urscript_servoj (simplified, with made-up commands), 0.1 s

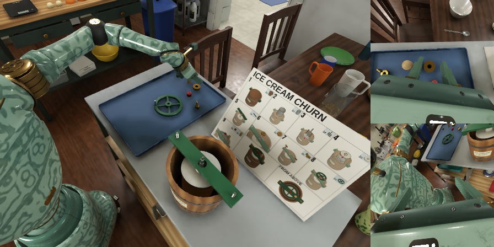R joints 86 57 -26 113 -77 112 -36, 355 -191 347, -15 82 -55, 93 -7 -37, 110. L joints 107 74 -103 88 -138 67 37, 601 561 74, 55 32 -77, 50 -86 -1, 43. Torso joints 261. Base. Camera 607 -191 686, -4 62 -78, 99 11 4
right: servoj([1.4929, 1.0029, -0.4501, 1.9719, -1.3393, 1.9532, -0.6339])
right: rq_move(0)
left: servoj([1.8746, 1.2902, -1.7919, 1.5381, -2.4159, 1.1768, 0.6394])
left: rq_move(156)
set_torso([0.261])
set_base([0.000, 0.000, 0.0000])

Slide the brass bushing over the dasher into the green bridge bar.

left: servoj([1.8546, 1.2900, -1.7927, 1.5390, -2.4210, 1.1568, 0.6586])
set_base([0.000, 0.000, -0.0002])
